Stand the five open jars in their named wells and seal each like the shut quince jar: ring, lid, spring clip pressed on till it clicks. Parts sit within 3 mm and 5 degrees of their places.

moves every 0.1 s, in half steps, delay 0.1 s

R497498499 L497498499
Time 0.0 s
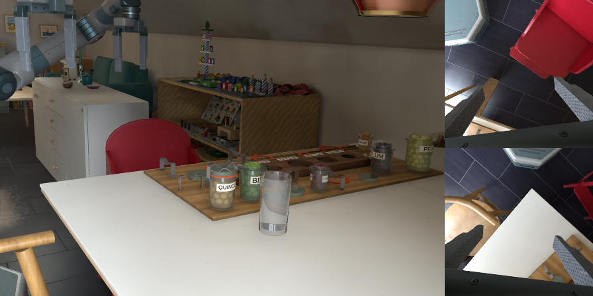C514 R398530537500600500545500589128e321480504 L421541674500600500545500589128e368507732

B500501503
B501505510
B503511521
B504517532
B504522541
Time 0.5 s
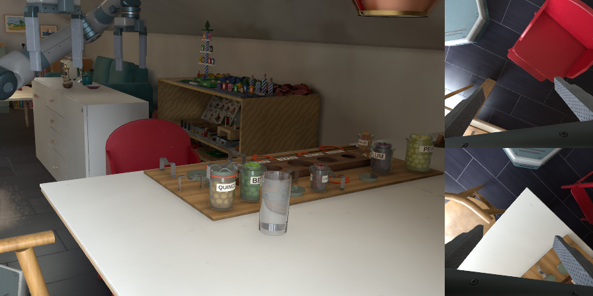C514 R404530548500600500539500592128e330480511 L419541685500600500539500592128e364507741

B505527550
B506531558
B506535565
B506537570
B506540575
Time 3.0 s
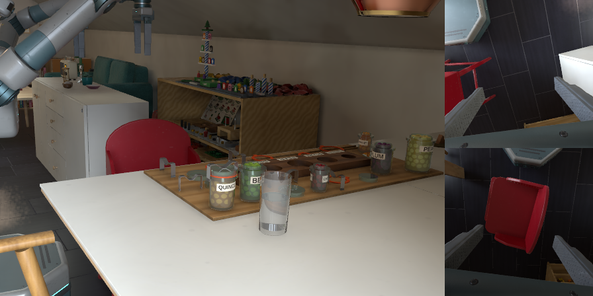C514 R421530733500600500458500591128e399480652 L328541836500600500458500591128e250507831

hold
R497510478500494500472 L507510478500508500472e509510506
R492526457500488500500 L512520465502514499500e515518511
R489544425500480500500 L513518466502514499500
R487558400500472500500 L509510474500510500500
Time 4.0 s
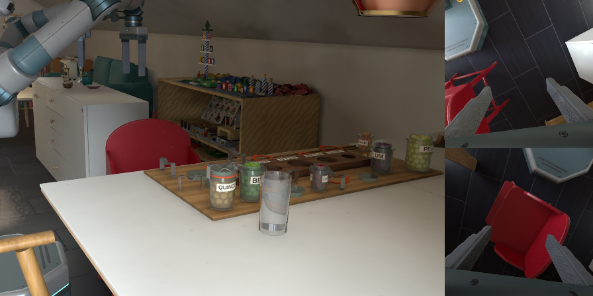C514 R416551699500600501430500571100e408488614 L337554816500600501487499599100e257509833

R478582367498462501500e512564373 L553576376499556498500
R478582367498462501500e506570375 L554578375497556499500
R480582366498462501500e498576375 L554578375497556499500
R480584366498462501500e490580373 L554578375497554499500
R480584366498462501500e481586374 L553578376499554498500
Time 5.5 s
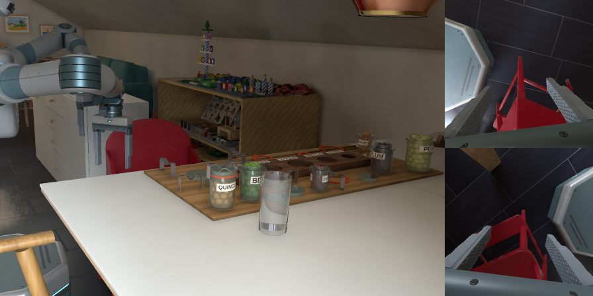C514 R409628647500600503403499526100e408538563 L359628767502600499559500580100e314521830

R501652516552498484500e444602422 L510650493470502457500
R501648516556498483500e436596425 L510646490467502452500e440608544
R498634518554500482500 L510636490468502454500
R495622521550500485500e467550467 L509620489470502457500e392664533
R489598520541498486500e474560479 L506600491476502465500e384666526
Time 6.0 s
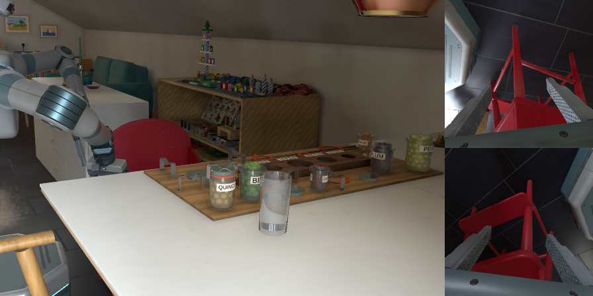C514 R409661650511591540403500525100e397557550 L362659764532592476561499579100e301550840

R487566516530498491500 L506574501483500473500e408622515
R490540510518500495500 L502554503489500481500e442578504
R496524508512500496500 L506526501494500487500
R496522508509500496500 L503522498493500490500
R496522508509500496500 L503522498493500490500
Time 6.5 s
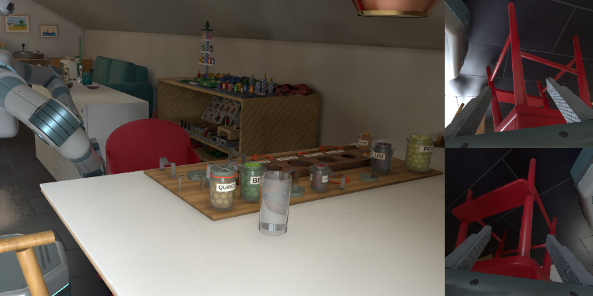C514 R407672653514583554403501524100e394565548 L363671764544583467561498579100e288568841

R493522507509500496500 L502522499494500492500
R493520507511500498500 L502522496494500492500
R491522508511500498500e489532498 L502522496494500492500
R493522507511500498500e478542493 L502524496494500492500
R493522507509500496500e472546488 L502522496494500492500
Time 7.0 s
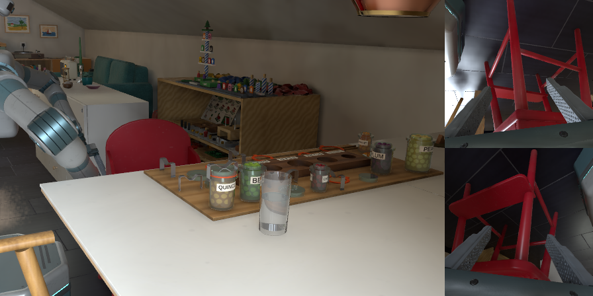C514 R406677655516579560403501524100e392572548 L364676763549579464561498579100e284575840

R495522506509500496500e465548485 L501522497494500492500e488526496
R493524507508500497500e464550486 L501524497494500492500e491526494
R491528508508500497500e462554490 L501530497496500491500e494528495
R504496502502500499500 L500490500501500502500e506492501
L498476501503500505500e508480504
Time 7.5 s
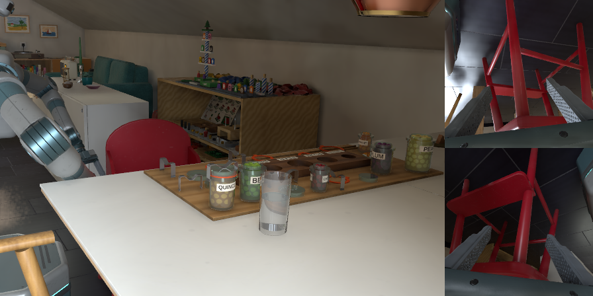C514 R405679656517577562403502524100e389576546 L364680763552576462561498579100e282580839

Le506478505
hold
L499500498
B499503497
B498513487
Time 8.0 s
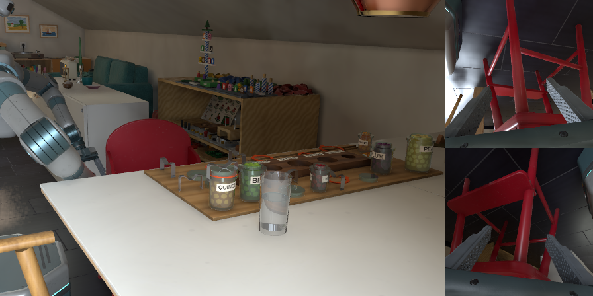C514 R406678656517576562403502524100e389576546 L364678763551577462562498579100e283577840

B496529472
B494543459
B493552451
B493556448
B493553450
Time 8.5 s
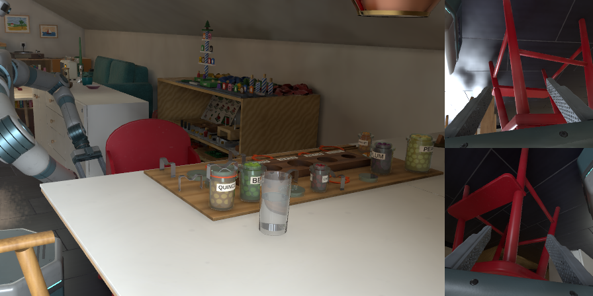C514 R389678657526576559408502539100e356576551 L364678769545577455573498569100e296578858

B494544458
B496531470
B498515484
hold
hold
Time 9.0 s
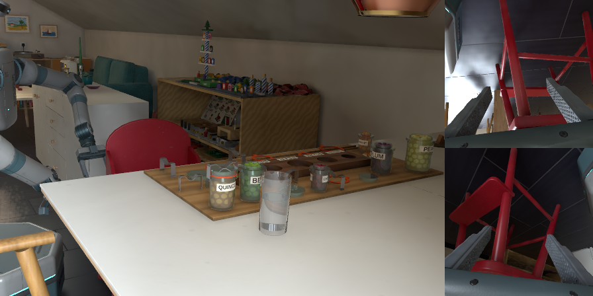C514 R380678659532576556412502547100e336576557 L366678773540577451579498561100e306577868

hold
hold
hold
hold
hold
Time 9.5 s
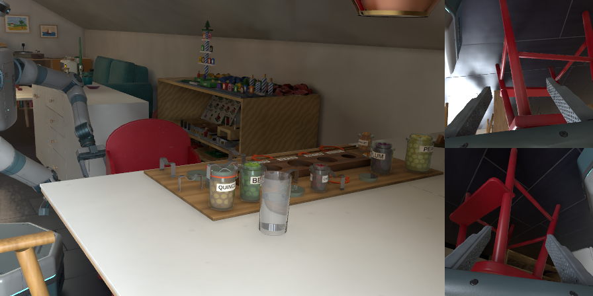C514 R380679659532576556412502547100e337576557 L366678773540577451579498561100e306578868

R519522504502498496500 L506522491496500501500
R540544509503496493500 L513546484490500500500
R554564511504494492500 L518564477487502502500
R558566511506494491500 L520566476486502500500
R558566511506494491500 L520566476486502500500
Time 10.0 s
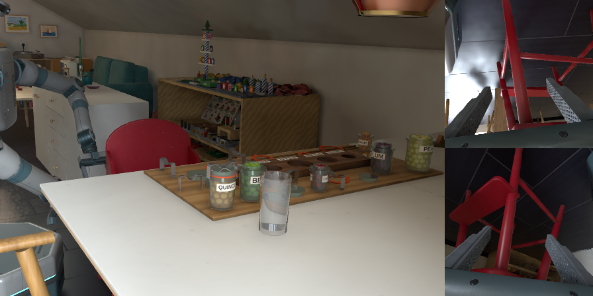C514 R389689661533573560410504544100e340584561 L369689769539574445580503560100e309585864

R558566513506496491500e512570535 L520568472486500500500
R556572535503498493500e519582548 L529574458
R548582555e526590562 L540582441
R544584571e538590576 L546584429
R542586575 L546584427
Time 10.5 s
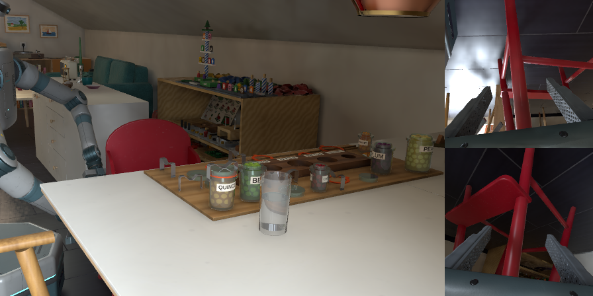C514 R401707671534571562410506543100e345601572 L377707758538571441580507560100e316602853

R540582575 L545582428
R537578571 L543578432
R533568562 L538570439
R528556551 L532558451
R519538535 L521538466
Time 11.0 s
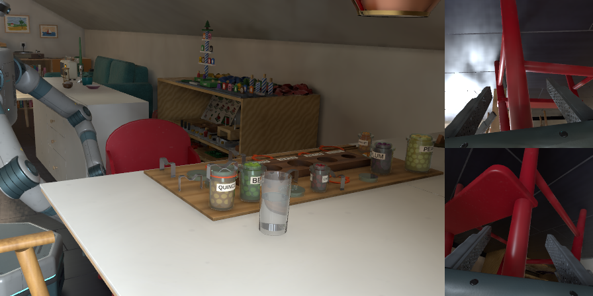C514 R408722684534571562410506543100e353616590 L385722745539571441580507560100e324617837

R512522521499500498460 L511522480500500500460
R506510508499500498460 L506508491500500500460
R502502503500500500460 L503502498500500500460
R500500500500500500460 L500498500500500500460
R500498500500500500460 L500498500500500500460
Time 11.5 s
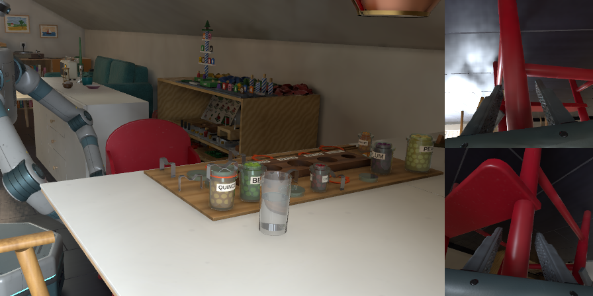C514 R410725687534571562410507543031e354619594 L387725742538571440580507560032e326619833

R500498500500500500469 L501498502502500499468
R500498500499500498500
hold
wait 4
B503501500
B509503500
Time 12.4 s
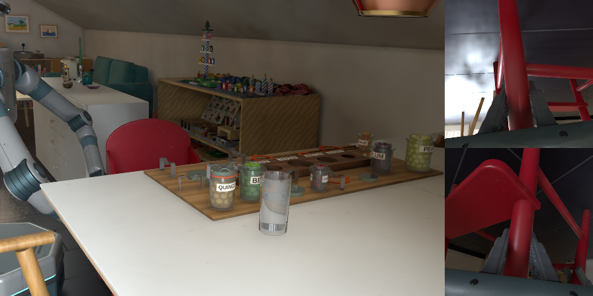C514 R410725687534571562410505543031e355618594 L387725742539571441580506560031e326619833

B516506500
B522508500
B529511501
B535513501
B540515501
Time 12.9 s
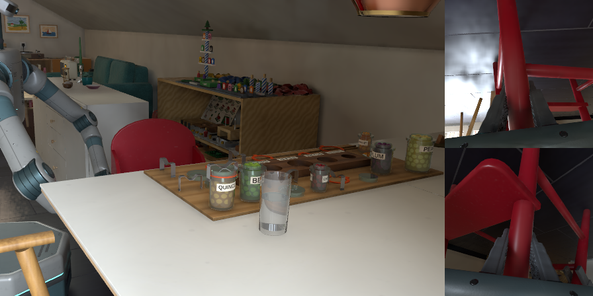C514 R418726693534571562410504544031e366619601 L395726747538571441581506559031e337620840

R514490503 B545517500
B549518500
B553520500
B557521501
B561523501
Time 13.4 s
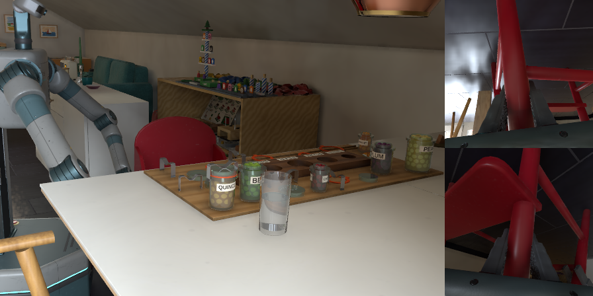C514 R442726708533571562410504544031e391619616 L419726760538571440580506559031e362620854

B563524501
B565525500
B567525500
B568525500
B569525501
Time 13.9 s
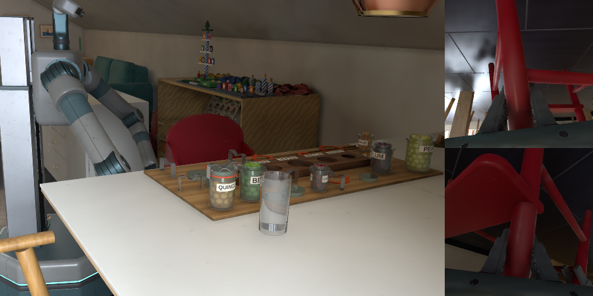C514 R473726728533571562410504544032e422620636 L451725780538571440580508560031e395620874

B568525501
B567525500
B566525500
B564524501
B561523501
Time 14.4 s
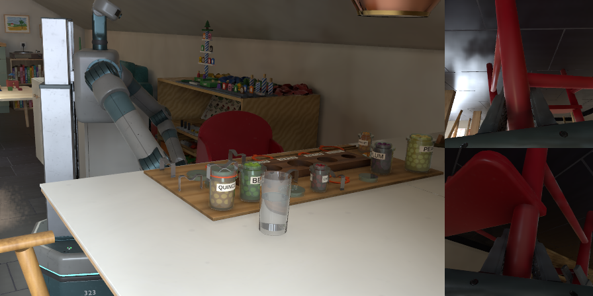C514 R507726749534570563410504544033e455620656 L485725800538571440579509560031e429619894

B557521500
B553520500
B549518500
R518486487 B545517500
B540515500
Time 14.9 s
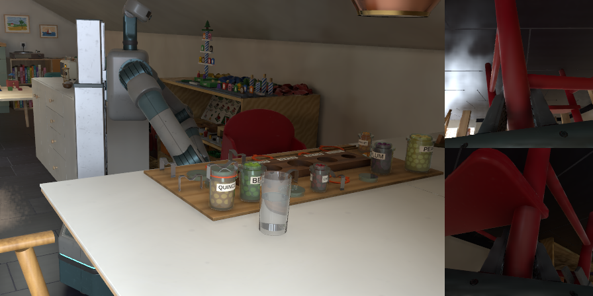C514 R534727766535570562410505544033e480622672 L512725815538570440579509561031e453620910

B535513501
R495498496499500498500 L495498496500500500500 B498499500
L485490489498500501500
hold
hold
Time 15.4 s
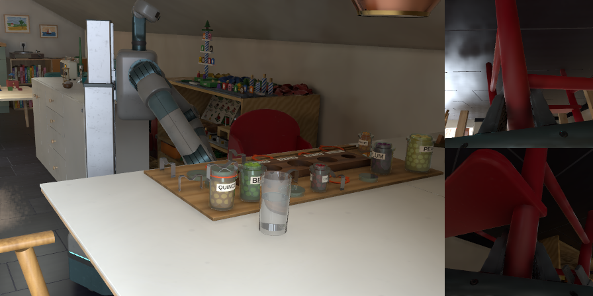C514 R537728769534570562411503545032e482622674 L516726818539570440579508560031e454622911

hold
hold
hold
hold
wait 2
R498496501500500500500 L498496501500500500500
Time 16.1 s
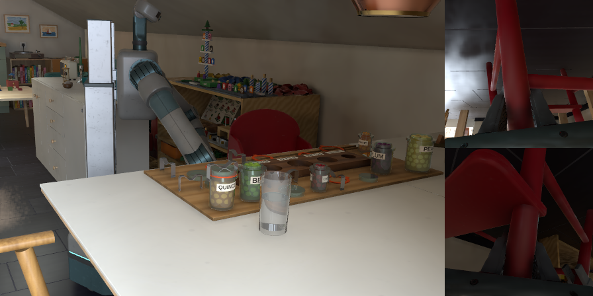C514 R538727769533570563411502545032e483621674 L516726818538570439579509560031e455621911

hold
R500496500 L500496500
hold
hold
hold
R502494499496498498540 L501492502498500501540
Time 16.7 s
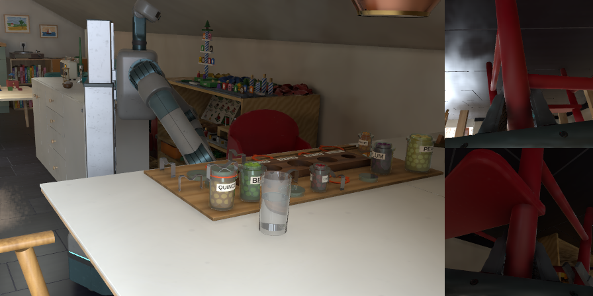C514 R537728769533569564411500546031e483621674 L516726818539569439579508560031e454622911

R503494501496498498540 L501492502498500501540
R502494499496498498540 L499494503501500502540
R495502496496500501536 L497502502501500502533
R496500498497500499500
L498500501
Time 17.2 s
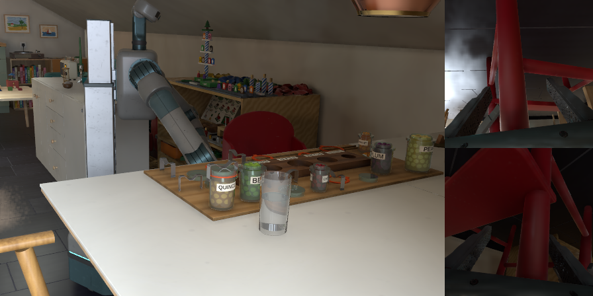C514 R538727769533570563411502545100e483621674 L516726818539569439579508560100e455622911

hold
R494488492 L492488510
R487474477 L484472523
R477450455 L472450544
R466428436 L462430561
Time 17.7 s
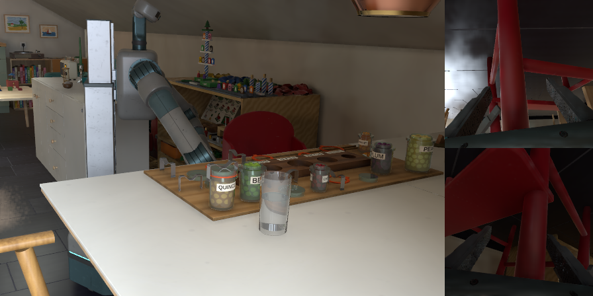C514 R535722764534570563411502545100e482618670 L513720823539569440579508561100e452619916

R457410420 L450412576
R450400410 L444400585
R450390410 L444388585
R451382412 L448380580
R457376423 L460372562502500503500
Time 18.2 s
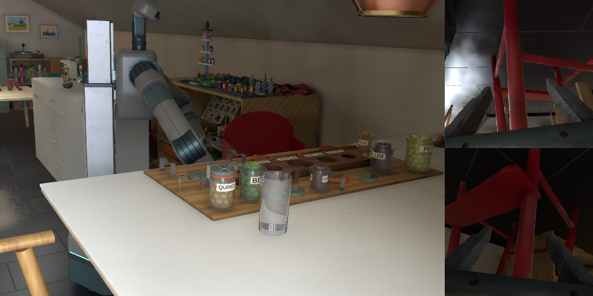C514 R525699745534571562411503545100e472599648 L502697841539570440579508561100e441600936

R464370437497500502500 L474364540507500507500
R471374452490500507500 L488368521516500513500e528376534
R475386461481500511500 L494380512524500517500e539392517
R478400464471500515500 L493394507530500523500e542414505
R476398465465500519500 L491392508535500527500e561410490
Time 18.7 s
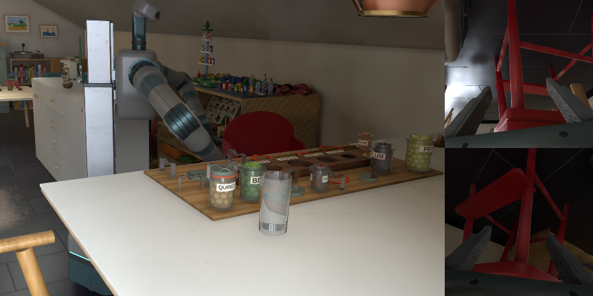C514 R520675735531578554411503546100e468574636 L499673845533580450577507563100e444576944

R476382465458500524500 L491376508542500529500e585388475
R476364468452500526500 L491360511547500533500e607360455
R479354476449498528500 L490352514551498535500
R482350481446498530500 L489348515551498535500
R487348485444498529500 L489346515551498535500
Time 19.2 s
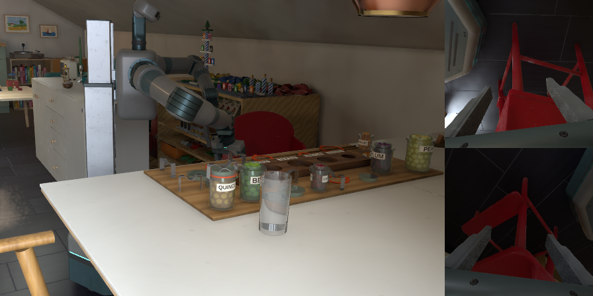C514 R515647728514596524411502545100e474562637 L497643848512597481575504566100e463548936

R489344488451500524500 L491342511542498529500e566352420
R491340494464500518500 L495340506527500518500e524368447
R493340497476500511500 L497340502e487388475
R494340502 L498340501e467404491
R497340507 L498342504501498502500e458416500
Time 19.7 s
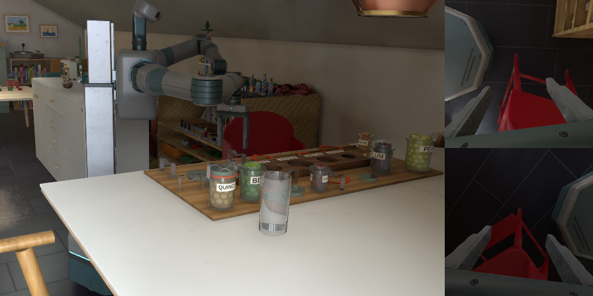C514 R514613727502600499411502545100e489549646 L496609850500600500574500567100e467520927

R496342512 L498344511e452424504
R493348529499506503500 L493350529500492500500e440438515
R486356553498510501500 L486358551500486500500e424448528
R479366578500516500500 L481366571500480500500e415460535
R475376598500520500500 L479370582500478500500e409466536
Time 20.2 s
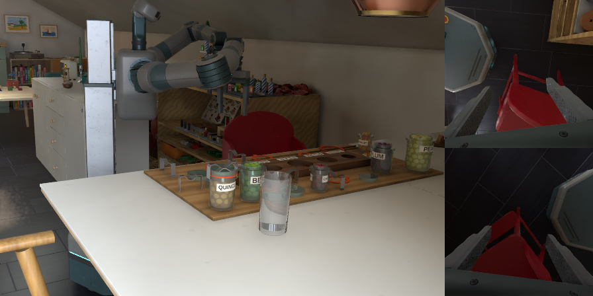C514 R511581734502600498413502549100e496533654 L495576857500600500569500572100e452506931

R471384605500522500500 L477378586501478502500e411468530
R469388609500524500500 L478384584501480502500e419472524
R468394605500522500500 L481400571501482502500e436480517
R471400598501522502500 L484420557500486500500e455488512
R474414586501518502500 L489448537500490500500
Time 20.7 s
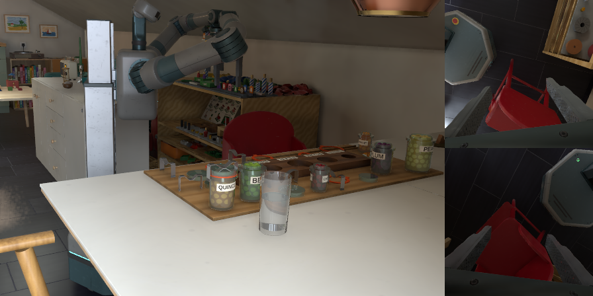C514 R505557757501600497423503563100e507512677 L491552874499600499558501581100e435501937

R479430568503514501500 L494472519
R485454545502510499500 L498488504503498501500
R493476522 L499496498
hold
hold
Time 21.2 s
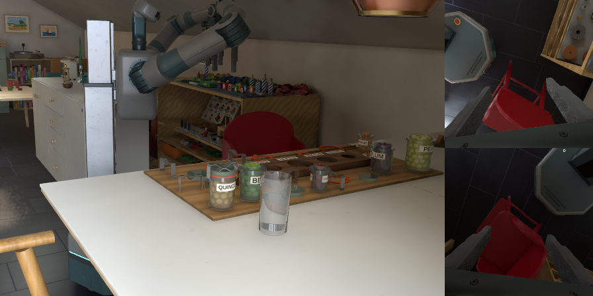C514 R502547767501600498428502569100e508503687 L490549877499600500556501583100e433500937

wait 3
R498498497
L498498497
R496498498
hold
hold
L497498499
hold
B500499498
